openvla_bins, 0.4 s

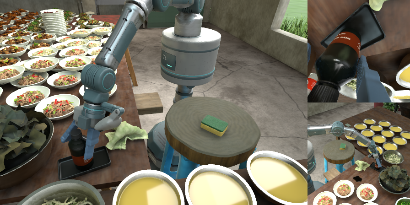R -213 165 626, -20 95 22, 88 27 -38, 90. Camera 1325, 1 -82 -57

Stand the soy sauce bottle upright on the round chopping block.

128 128 128 128 128 128 83
